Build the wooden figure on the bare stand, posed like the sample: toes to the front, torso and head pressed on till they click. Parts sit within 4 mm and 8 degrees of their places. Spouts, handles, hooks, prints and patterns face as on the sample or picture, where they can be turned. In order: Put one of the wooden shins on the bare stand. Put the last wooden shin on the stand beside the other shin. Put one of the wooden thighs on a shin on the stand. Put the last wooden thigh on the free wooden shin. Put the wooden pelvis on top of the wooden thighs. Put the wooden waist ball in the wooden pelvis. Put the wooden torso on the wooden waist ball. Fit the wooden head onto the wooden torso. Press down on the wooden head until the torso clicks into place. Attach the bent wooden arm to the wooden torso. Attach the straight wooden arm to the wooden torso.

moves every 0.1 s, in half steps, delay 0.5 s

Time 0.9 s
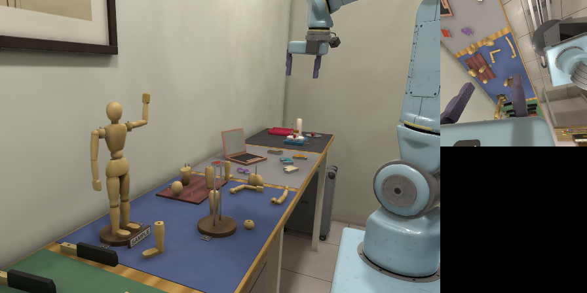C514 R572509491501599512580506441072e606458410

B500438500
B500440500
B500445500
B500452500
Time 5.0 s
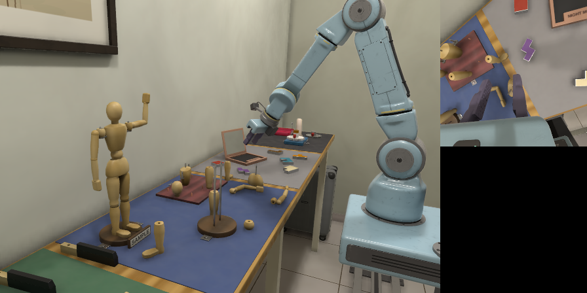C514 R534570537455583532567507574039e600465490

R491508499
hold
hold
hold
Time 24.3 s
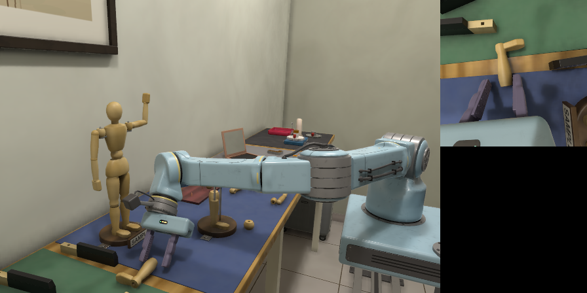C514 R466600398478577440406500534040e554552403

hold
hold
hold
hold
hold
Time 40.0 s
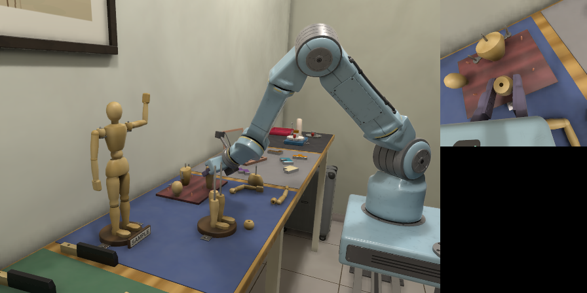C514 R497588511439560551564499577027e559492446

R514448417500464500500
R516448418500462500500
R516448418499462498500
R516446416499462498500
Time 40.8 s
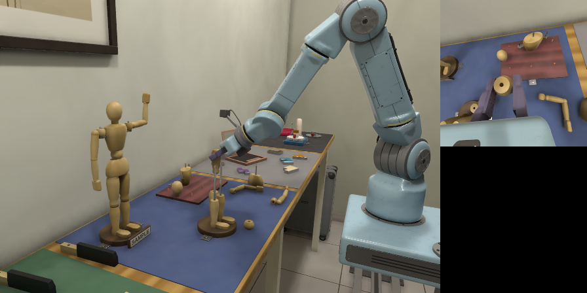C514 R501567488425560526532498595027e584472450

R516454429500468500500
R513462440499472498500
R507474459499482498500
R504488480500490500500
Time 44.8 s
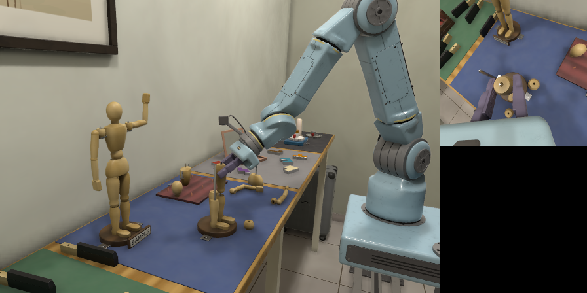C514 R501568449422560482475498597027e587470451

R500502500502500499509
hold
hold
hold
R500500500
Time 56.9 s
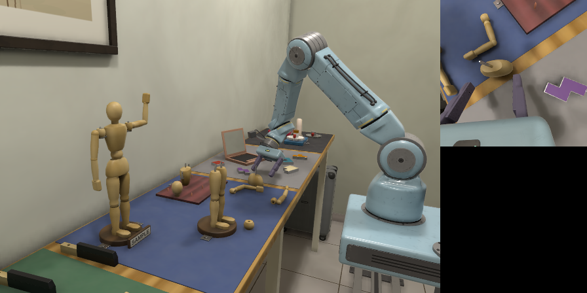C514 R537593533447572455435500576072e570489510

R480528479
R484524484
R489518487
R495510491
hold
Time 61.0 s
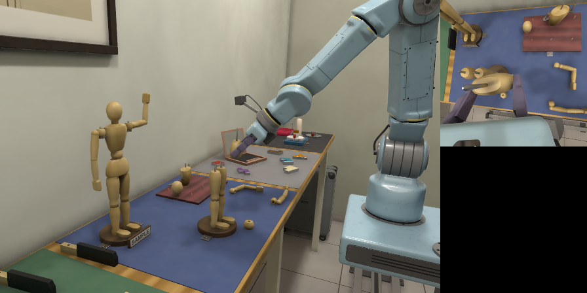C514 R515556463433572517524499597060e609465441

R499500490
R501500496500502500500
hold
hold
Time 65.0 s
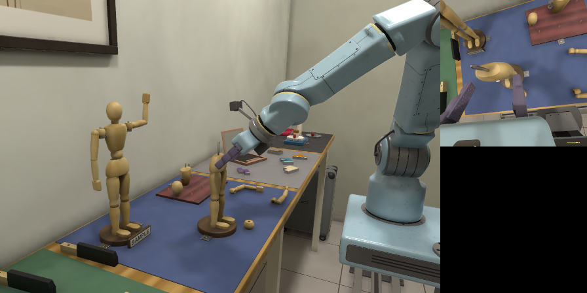C514 R511558448437572530543500590070e608476416

R544588493500494500500e463532473
R536572494499496498500
R527550497
R516530499500498500500
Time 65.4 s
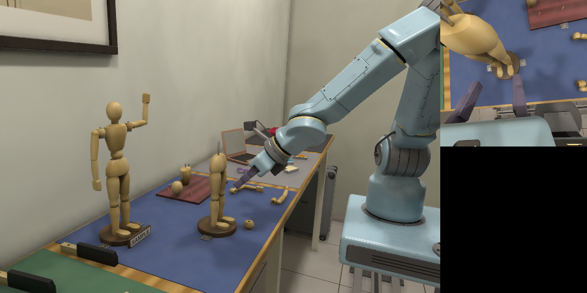C514 R521572446436572528540499592050e610478412

R508516499
hold
R500502500
hold
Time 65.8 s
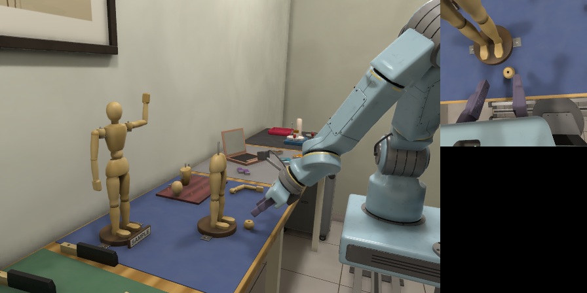C514 R529588444436572526537499593043e603485406

hold
R489512504
R477524508
R471530508
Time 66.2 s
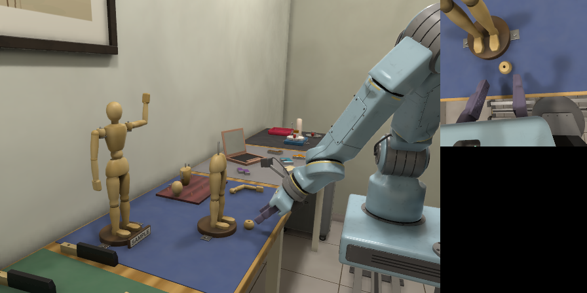C514 R531593444435572526536499593043e601488404

R473528507
R478524503
R482518502
R492510501
hold
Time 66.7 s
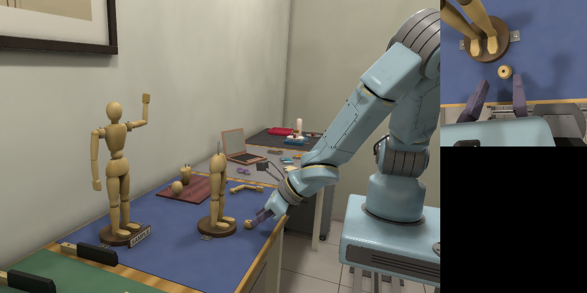C514 R528596445435572526536499593043e596490403

hold
R500500500500500500460
R500500500500500500460
R500500500500500500460
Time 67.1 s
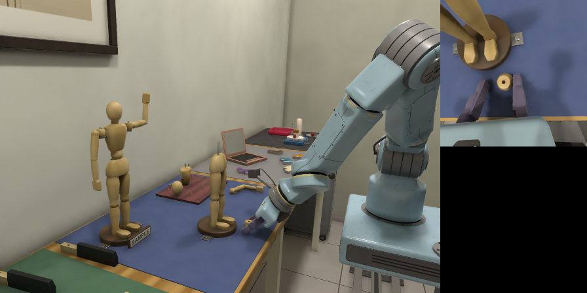C514 R523601446435572526536499593043e589495402

hold
hold
hold
R500496500
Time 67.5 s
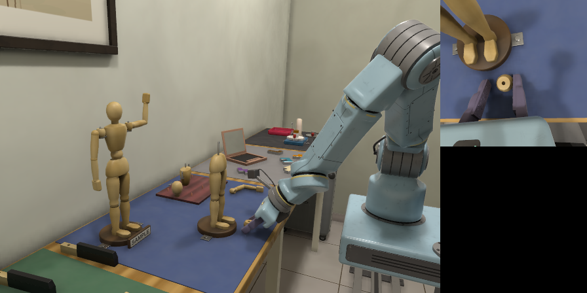C514 R523601446435572525536499593035e589496403

R498478501
R498456501
R491432499500498500500
R482412498500496500500
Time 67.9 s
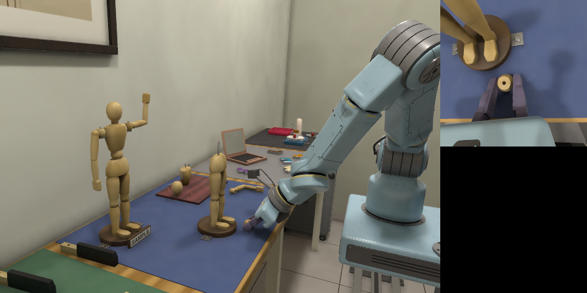C514 R523601446435572525536499593026e589496403

R478400497500496500500
R475396496500496500500
R473394495500496500500
R473394495500494500500
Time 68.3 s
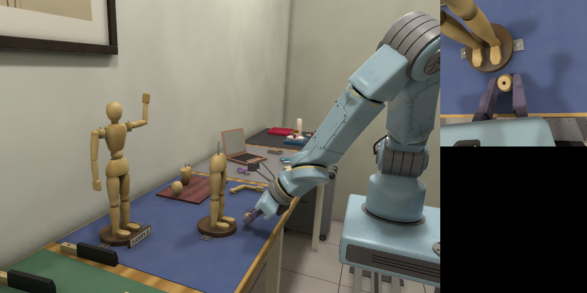C514 R523596446435572525536499593025e592492405

R473392496501494502500
R473396496501496502500
R475410496502496499500
R480424496502496499500
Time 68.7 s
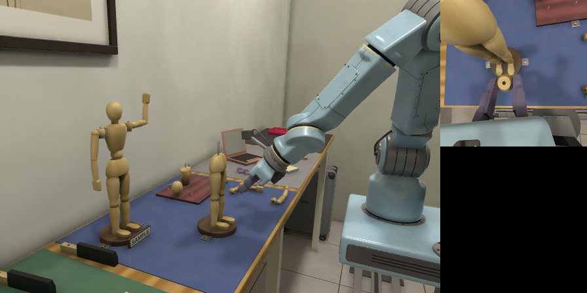C514 R518573445435572523532499595025e604478415

R487450498
R493472498
R496488499
R497494499
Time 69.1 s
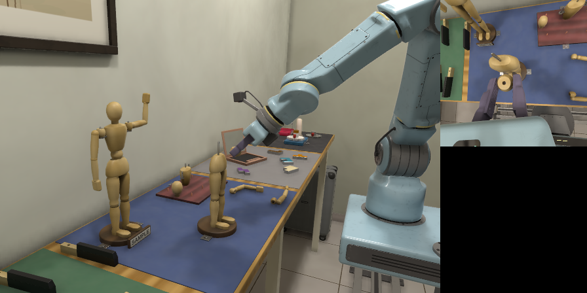C514 R512550444433572520529499596025e614469425

hold
hold
hold
R482502504
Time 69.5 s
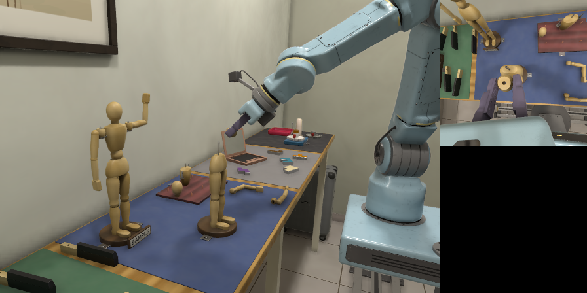C514 R510540444433572520528499596025e617467431

R465502510499500498500
R463508510
R475512507
R488516502
R496516501
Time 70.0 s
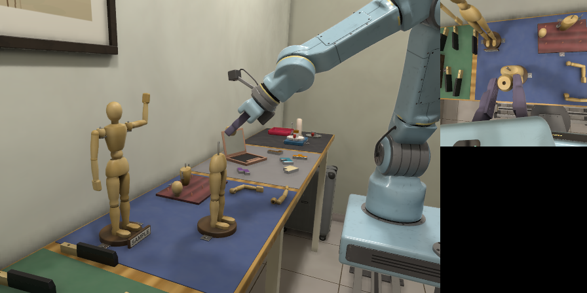C514 R509540444433572520528499596025e617467431

R500516500
R500514500
R500510500
hold
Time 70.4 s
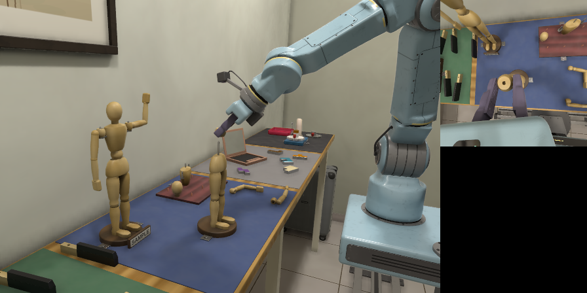C514 R503541446434572520528499596025e610468432

hold
hold
R500512500
R500526500
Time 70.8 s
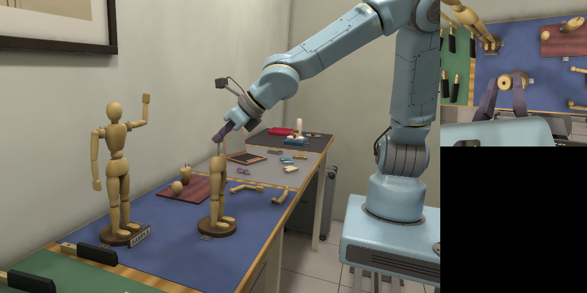C514 R502545446434572520528499596025e608468431

R500530500
R500526500
R500520500
R500516500
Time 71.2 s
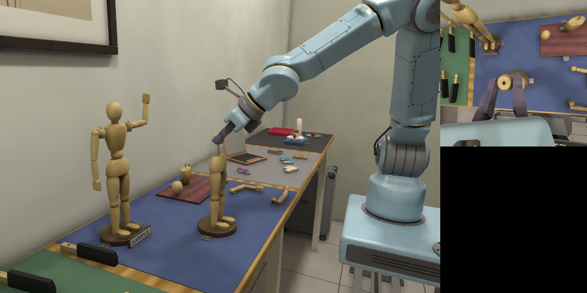C514 R502545446434572520527499596025e607469430

hold
hold
hold
R500502500500500500510
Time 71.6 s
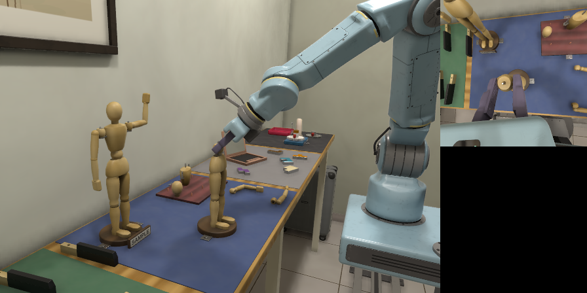C514 R502551446434572520527499596025e605470429

R500502500500500500509
hold
hold
R500502500
R501502502
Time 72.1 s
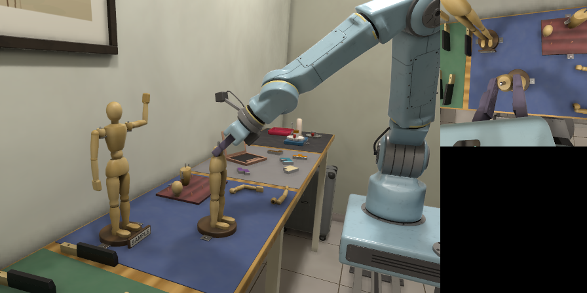C514 R502553446434572520528499596025e604471428

R509494501
R520480497
R527468499
R526464508500498500500
R511470532500496500500
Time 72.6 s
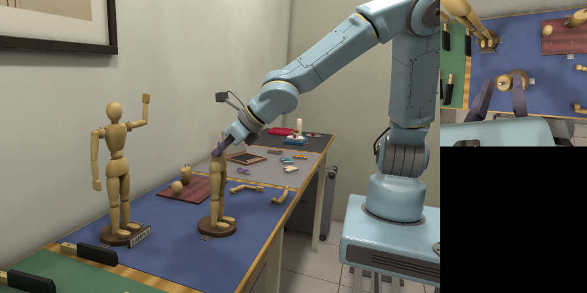C514 R502553446434572520527499596035e604471428

R489482561501494502500
R475494574501494502486
R475502563499494503500
R482502551499494503500
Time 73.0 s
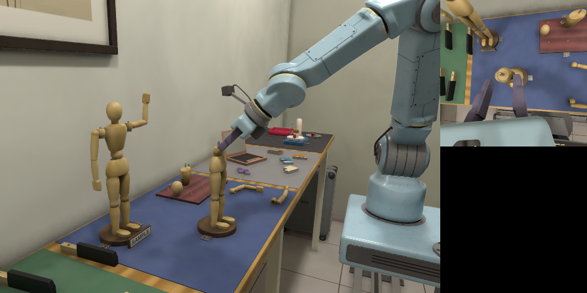C514 R506549446434572520527499596035e609469429

R483504550501494502500
R482504546501496502500
R485508541501496502500
R485508537501496502500
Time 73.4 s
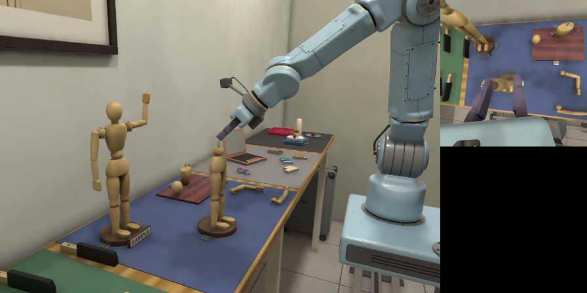C514 R505545458432572517523499597032e609465441

R488508538499496503500
R487510536499496503500
R488510538501496502500
R485514537500496500500
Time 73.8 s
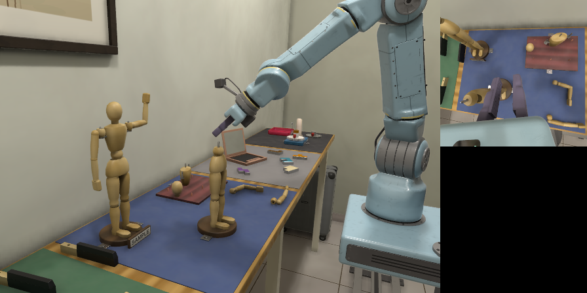C514 R501546469431571514520499598021e604463451

R486516539500496500500
R486516541501496502500
R488516538499496503500
R484524546499494503500
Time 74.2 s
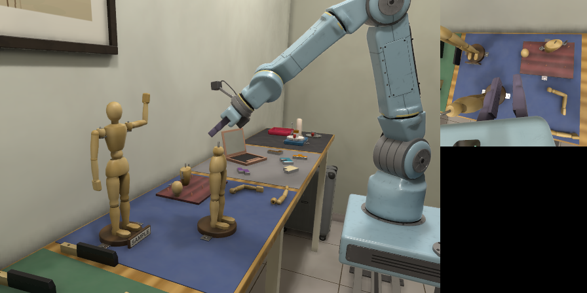C514 R498548477429569512516500599021e599463460

R480534558501492504500e466518556
R477542567501492504500e458524555
R473554570499492503500e452532563
R473562575499492503500
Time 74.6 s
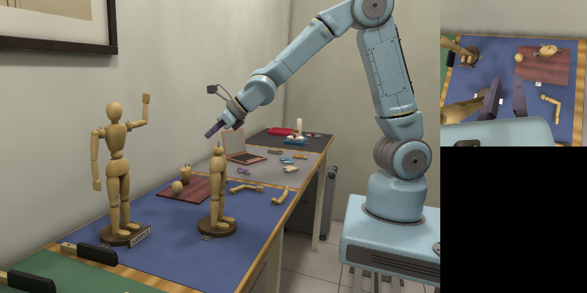C514 R495551485428569510513499599021e595464469

R475566574501490504500
R477562569501490504500
R481552555499492504500
R486536539
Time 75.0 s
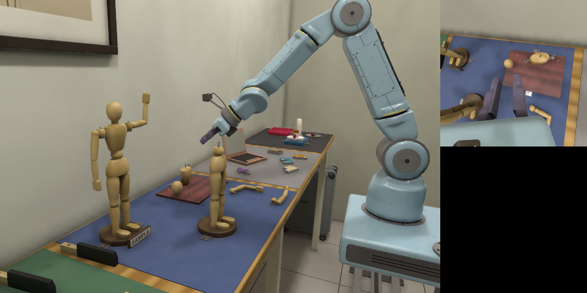C514 R491559498426567506508500600021e588468481

R493520522501498502500
R496510512
R499504504
hold
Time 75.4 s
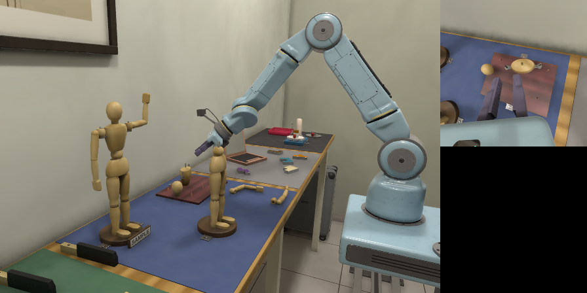C514 R485573513425566501501500600021e577478497

hold
R500500500
R498502501
R487512500
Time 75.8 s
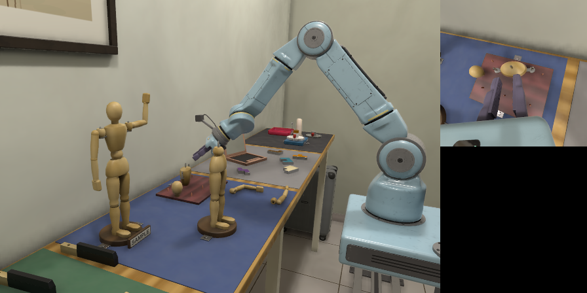C514 R484577518424565500499500600021e574482502

R474522498
R469528496500498500500
R471526495
R476520498
R482516496
R490508497
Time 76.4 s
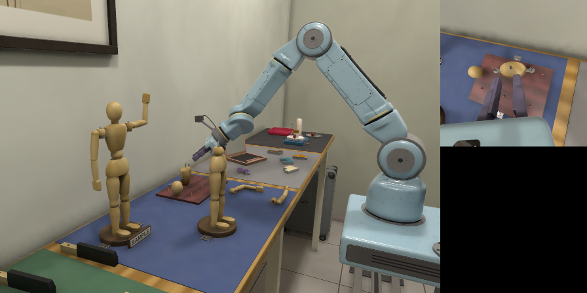C514 R483579518424565500499500600021e573483503

hold
hold
R500504500500500500479
hold
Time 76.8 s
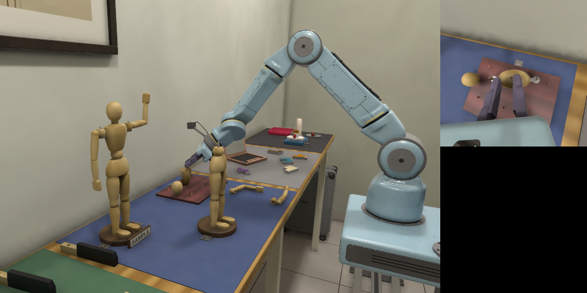C514 R477584517424565499498500600021e566489503

hold
hold
hold
hold
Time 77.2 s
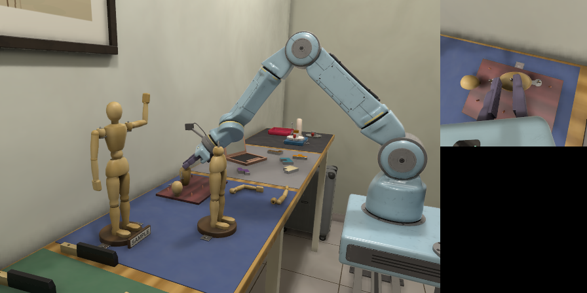C514 R475585517424565499498499600021e565489503

R500502500
R500484500
R502462495
R512442475500504500500
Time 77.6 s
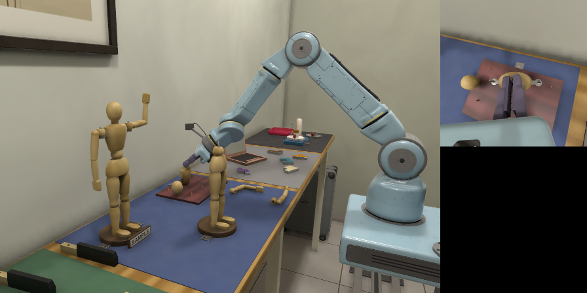C514 R475585517423564499498499600004e565489502

R523434450500506500500
R530432433500508500500
R533432429500508500500
R533432425500508500500
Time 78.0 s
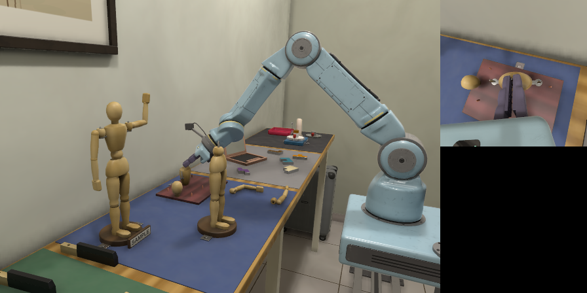C514 R475584517424565499498499600003e566489503

R533432425501508497500
R533432425501510497500
R533434429500510500500
R528446440
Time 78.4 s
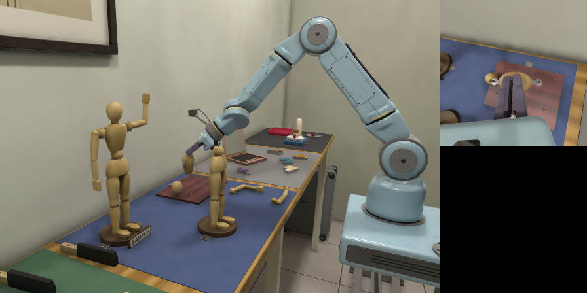C514 R479570507424564502502500600003e574479492

R520458455500504500500
R517464463500506500500
R516466461
R516468461500504500500
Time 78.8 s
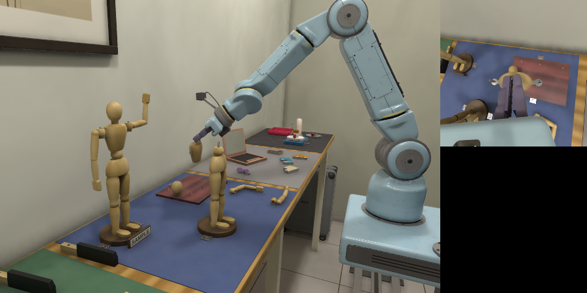C514 R487555491424565507509499600003e586469476

R515468465500504500500
R517470463500504500500
R515472465500504500500
R516472461500504500500
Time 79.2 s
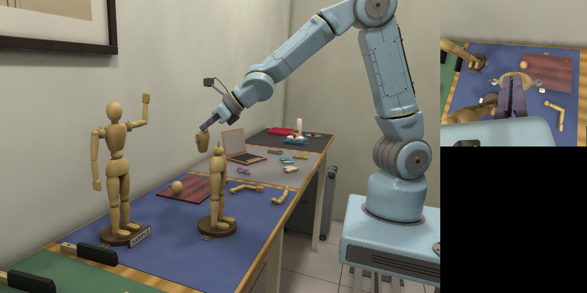C514 R492545480424565511513499599003e596464465

R519470457502506499500
R519472457e531496481
R520472453500504500500e532494493
R525472445500506500500e534494499
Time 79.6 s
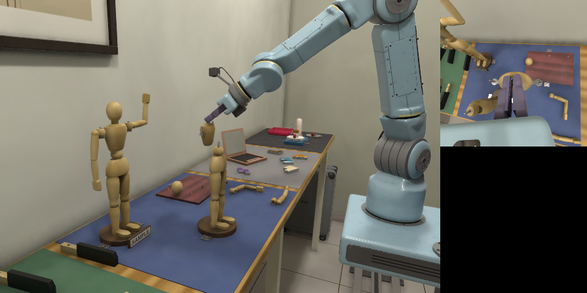C514 R495538472425565513516499599003e603462458

R533470429500508500500e535494503
R532476428501508502500e529496498
R530486433501506502500
R522496448500504500500
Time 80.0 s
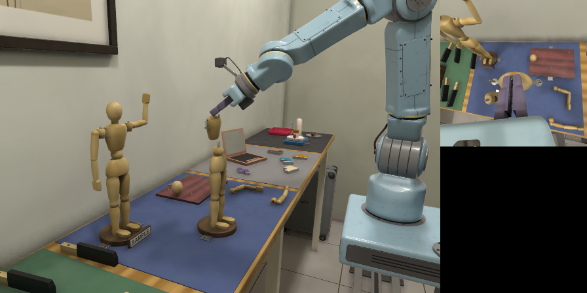C514 R499531463425565516519499598003e610462452

R514500468
R507502485500502500500
R504502492
hold
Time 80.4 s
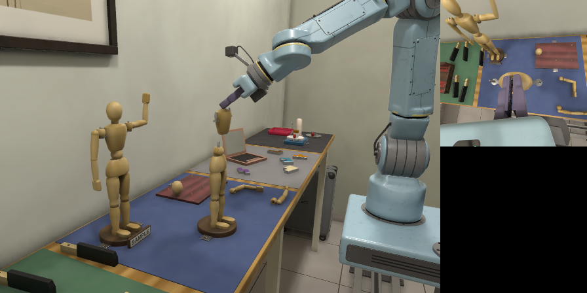C514 R505525449426564519524499597003e617460452

hold
R496500501
R482500504501500502500
R467500509501500504500
